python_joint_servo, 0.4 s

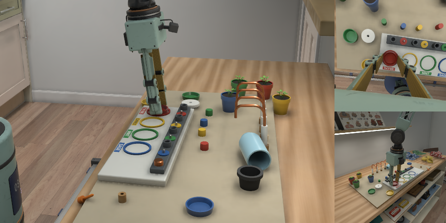R joints -6 18 138 -12 17 38, 544 32 920, 13 -5 -99, -36 -93 0, 57. Torso joints 31. Base. Camera 348 -1257 1412, 16 91 -37, 98 -17 -1
arm.servo_j([-0.103, 0.306, 2.412, -0.203, 0.305, 0.664])
arm.gripper.move(0.057)
torso.move(0.031)
base.move(0.000, 0.000, 0.000)

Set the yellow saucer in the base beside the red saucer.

arm.servo_j([-0.108, 0.292, 2.406, -0.198, 0.326, 0.680])
arm.gripper.move(0.064)
